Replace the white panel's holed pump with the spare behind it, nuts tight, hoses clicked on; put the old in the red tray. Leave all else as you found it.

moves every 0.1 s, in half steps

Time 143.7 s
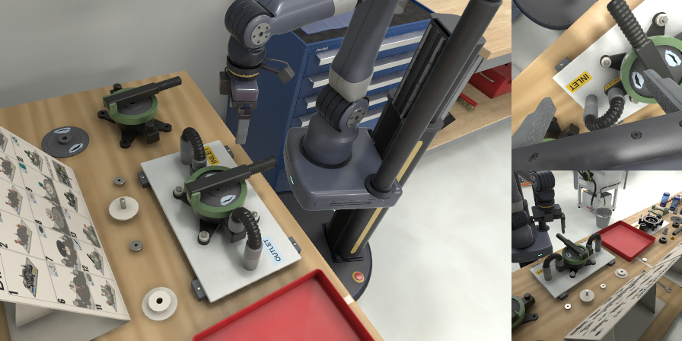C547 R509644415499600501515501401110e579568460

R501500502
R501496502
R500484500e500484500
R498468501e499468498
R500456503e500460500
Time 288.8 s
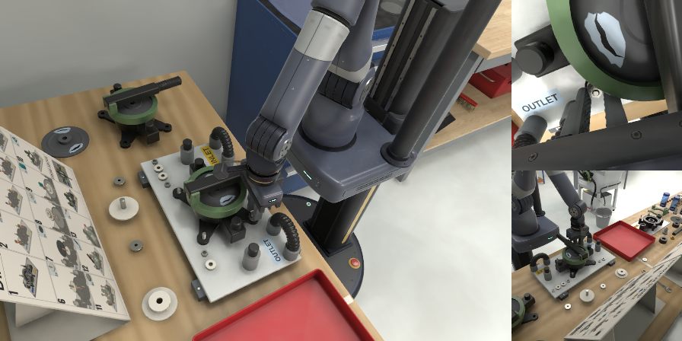C547 R523680380501600500468500595018e549550417

R500500500500616500500
R500498500502614499500
R500498503502616499500
R500500503503616500500
R501500502503616500500
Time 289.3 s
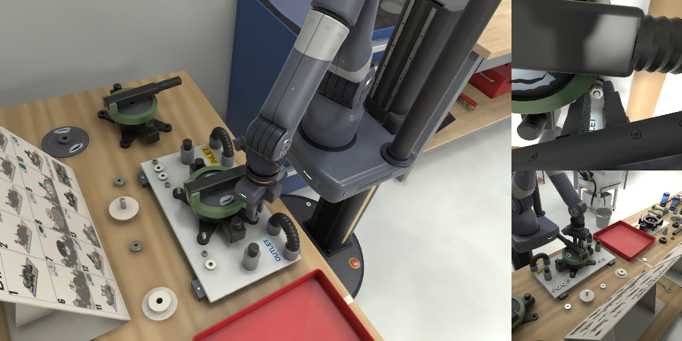C547 R523680380501600500562500579018e549550417

R500500500500614500500
R500500503500616500500
R500500503500614500500
R501498502500616500500
R501498502500616500500
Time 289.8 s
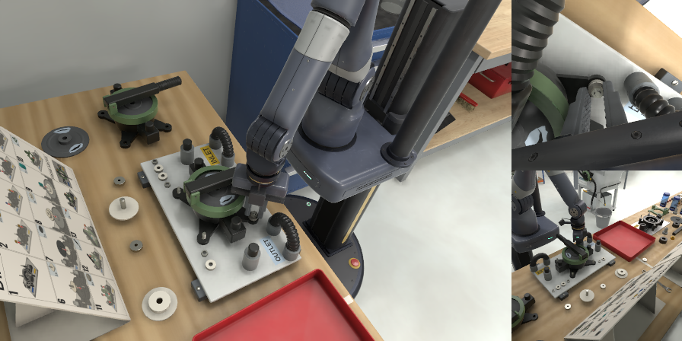C547 R523680380500600500596500472018e549550417

R500500503502616499500
R498500501502616499500
R500500500500616500500
R501500502500614500500
R500498503500616500500
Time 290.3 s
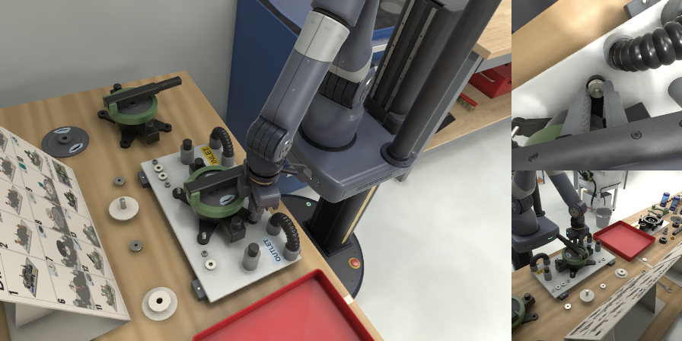C547 R523680380500600500530500405018e549550417

R500498503500616500500
R501500502500614500500
R500500500502614499500
R498500501502616499500
R500498503500614500500
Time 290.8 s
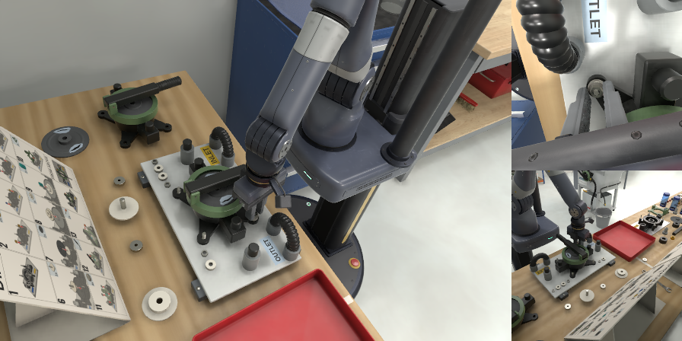C547 R523680380501600500421501438018e549550417

R501498502500606500491
R501500502500566500500
R498500501500524500500
R498500501
hold
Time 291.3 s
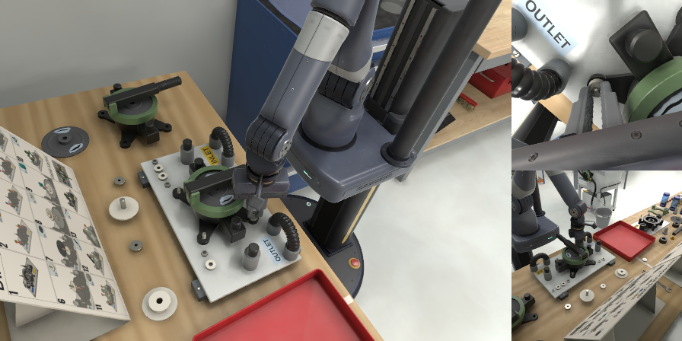C547 R523680380501600500401501485012e549550417

R498500501500498500496
hold
hold
R498500501498452501500
R498500501498404501500
R498500501498386501500
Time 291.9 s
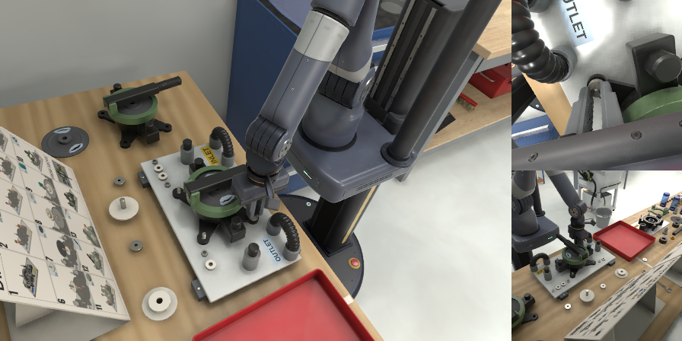C547 R523680380501600500418501442012e549550417

R500500503498384501500
R500500503498386501500
R500500503500384500500
R500500503500384500500
R500500503500384500500
